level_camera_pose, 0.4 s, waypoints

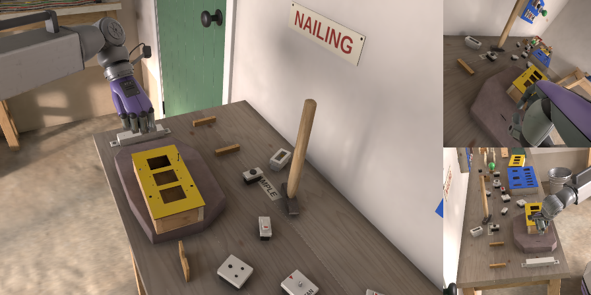R -167 505 699, 2 100 5, 56 3 -83, 0, tips 18 36 104, 19 60 104, 6 36 87, -9 31 79, -18 32 71. Base. Camera 601, 2 62 79, 100 -3 0
R458626425502600505556503417000t500500500i500500500m500500500r500500500l500500500 B500500500

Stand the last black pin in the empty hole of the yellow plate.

R457636426504600509533508406000r500500499l501500500
